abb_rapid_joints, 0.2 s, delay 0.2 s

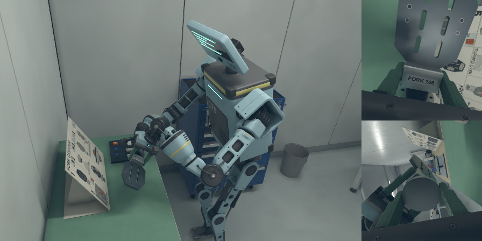R joints 50 8 -44 78 104 -34 18, 541 113 168, 28 96 0, 2 -1 -100, 61. L joints 59 21 -38 105 29 -103 118, 552 156 169, 50 -3 -87, 84 -24 49, 60. Torso joints 496. Camera 734 1199 1008, -30 -81 -51, -95 31 6
T_ROB_R: MoveAbsJ [50.2,7.8,-44.2,77.9,104.3,-34.3,18.4], vmax, fine, tool0;
T_ROB_R: g_MoveTo 61.2;
T_ROB_L: MoveAbsJ [59.4,21.0,-37.5,105.3,28.9,-103.5,118.3], vmax, fine, tool0;
T_ROB_L: g_MoveTo 60.0;
Set_torso [495.7];

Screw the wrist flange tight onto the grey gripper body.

T_ROB_R: MoveAbsJ [53.3,10.8,-50.2,78.2,111.1,-30.0,65.2], vmax, fine, tool0;
T_ROB_R: g_MoveTo 51.2;
T_ROB_L: MoveAbsJ [59.5,21.1,-38.0,105.8,28.3,-103.8,118.4], vmax, fine, tool0;
T_ROB_L: g_MoveTo 50.0;
